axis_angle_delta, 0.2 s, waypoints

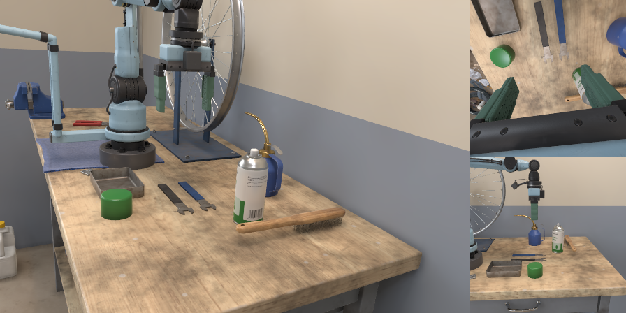R 329 34 230, 0 1 -100, 0 100 1, 94. Camera 1128 -293 391, -83 48 -30, 48 87 7

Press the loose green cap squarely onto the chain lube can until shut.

position: 0.0 -4.7 -2.7; rotation: -0.99 0.12 -0.10 0.4
